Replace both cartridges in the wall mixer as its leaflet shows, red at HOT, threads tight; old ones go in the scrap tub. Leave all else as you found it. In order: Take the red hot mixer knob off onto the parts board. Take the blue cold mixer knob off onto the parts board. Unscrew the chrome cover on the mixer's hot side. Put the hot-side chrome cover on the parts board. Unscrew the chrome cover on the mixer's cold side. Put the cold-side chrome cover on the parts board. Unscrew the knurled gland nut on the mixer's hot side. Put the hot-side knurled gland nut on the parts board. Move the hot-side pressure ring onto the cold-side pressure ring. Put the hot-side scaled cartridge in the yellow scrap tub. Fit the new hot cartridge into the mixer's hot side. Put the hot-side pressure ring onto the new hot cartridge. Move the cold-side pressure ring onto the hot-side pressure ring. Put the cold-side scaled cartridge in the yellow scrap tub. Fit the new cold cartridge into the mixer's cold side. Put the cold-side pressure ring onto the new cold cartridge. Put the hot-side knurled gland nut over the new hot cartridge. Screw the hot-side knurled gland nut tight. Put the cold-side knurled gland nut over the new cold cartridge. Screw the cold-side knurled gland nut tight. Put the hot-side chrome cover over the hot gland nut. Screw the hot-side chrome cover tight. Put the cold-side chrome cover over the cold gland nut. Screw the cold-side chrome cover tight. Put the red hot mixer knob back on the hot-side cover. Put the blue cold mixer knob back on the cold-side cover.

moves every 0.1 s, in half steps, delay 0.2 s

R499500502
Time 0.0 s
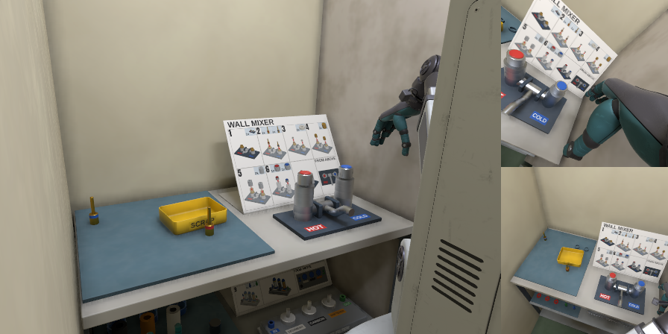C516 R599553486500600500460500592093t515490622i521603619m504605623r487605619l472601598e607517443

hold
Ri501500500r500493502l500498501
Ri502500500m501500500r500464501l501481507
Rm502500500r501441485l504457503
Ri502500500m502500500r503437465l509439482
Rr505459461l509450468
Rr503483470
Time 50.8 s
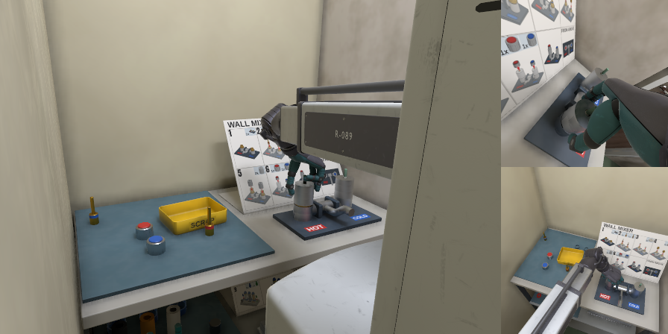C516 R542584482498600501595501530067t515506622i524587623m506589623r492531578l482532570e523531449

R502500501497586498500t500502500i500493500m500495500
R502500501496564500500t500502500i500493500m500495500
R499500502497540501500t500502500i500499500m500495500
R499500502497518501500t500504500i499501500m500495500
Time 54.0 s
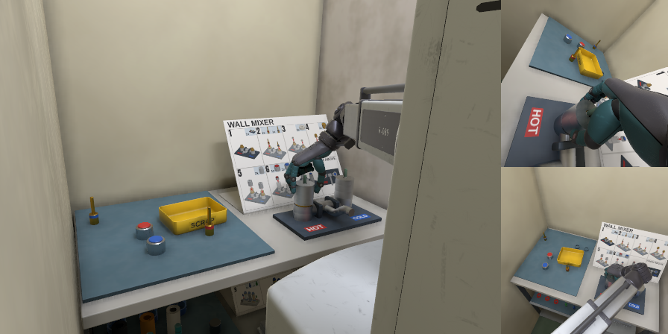C516 R542584481500600500400500504052t514513622i524580623m506581623r492528565l483531557e568531458

R499500502500560500500t500492500i500510500m500508500r500500503l500500506
R499500502500582500500t501494500r499502509l500500505
R497500501500600500500m500504500l500501509
R497500501500608500500i500501500r499501505l500500504
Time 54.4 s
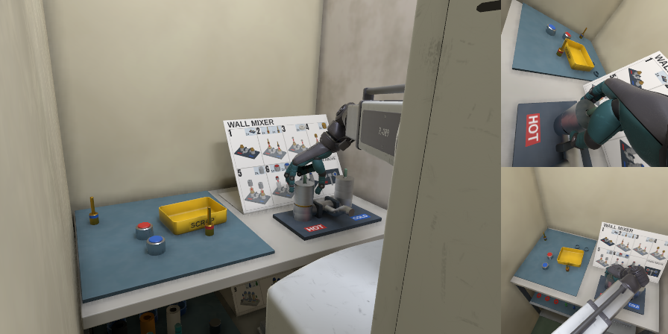C516 R542584481500600500407500537064t514508622i524587623m506587623r492528567l483531559e567531448

R497500501502612501500r500502505l499501507
R498500503503610499500r500501503l499501504
R496498502503608499500r500501503
R495498504501610498500l500501502
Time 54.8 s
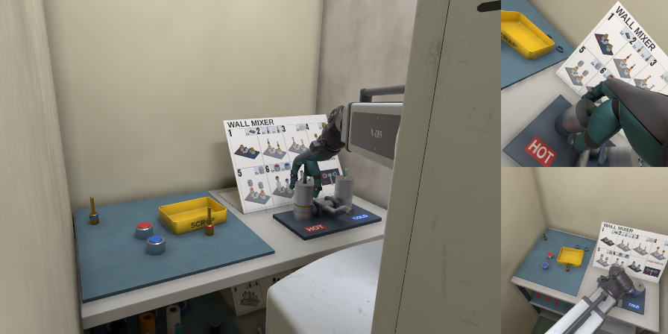C516 R542584481500600499451501587069t515506622i524590623m506589623r491530575l482531565e559531435

R497500505501610498500l500500502
R500500504501612498500
R500500504501612498500
R501498506499614497500
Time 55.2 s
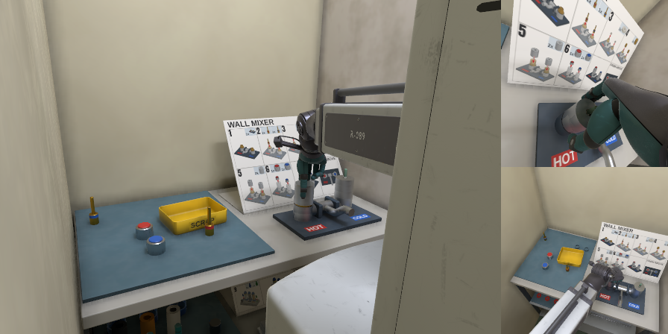C516 R542584482499600499528501596069t515506622i524590623m506589623r491531578l482532569e542531430

R501500506498614496500
R501500503498612496500t500504500i499498500m500497500
R501500503497612498500t500507500i499494500m500493500
R501500503498606499500t500510500i500491500m500490500
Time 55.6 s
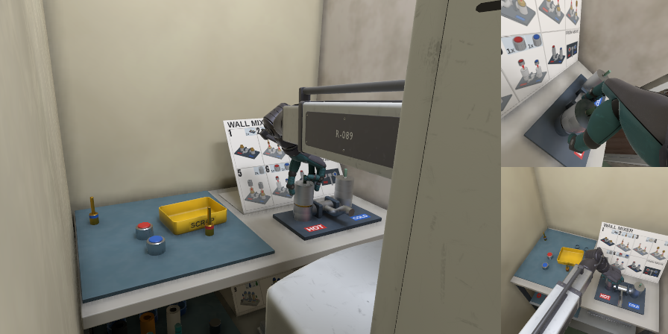C516 R542584482499600501593501536069t515506622i524590623m506589623r491531578l481532570e524531447

R501500503498592499500t500510500i500490500m500489500
R502500501497570498500i500495500m500495500
R502500501496548500500t500496500i500495500m500499500
R502500501497528501500t501498499i500498500m500497499
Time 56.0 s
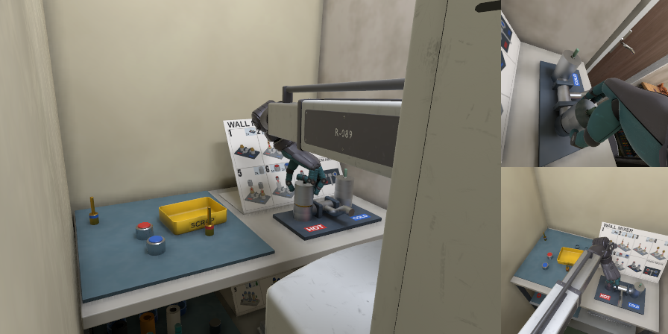C516 R542584482500600502596501473052t515514622i524581623m506581623r491531578l481532570e521532461

Rt502505499i500496500m500494499r500499497l501500498
Rt501512498i499493500m500491498r500499496l502499496
Rt501512498r500499496
Rt501515498i499490499m500489498r500499496l502500496
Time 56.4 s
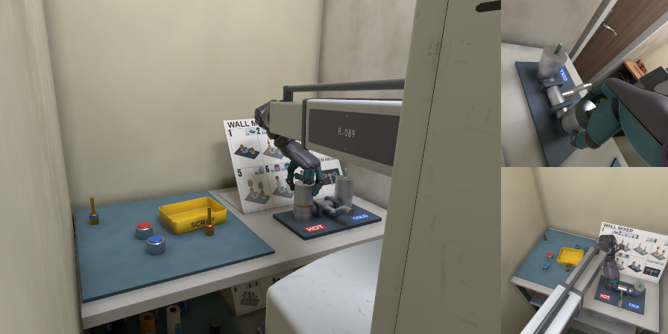C516 R542584482500600500587500451050t515513622i524578623m506579623r492531577l482532569e522532468

R499498502r500499496l502500496
R499498502500498500500i499490499r500499496
R498500503500490500500r500499496l501499496
R498500503500480500500r500499496l500499496
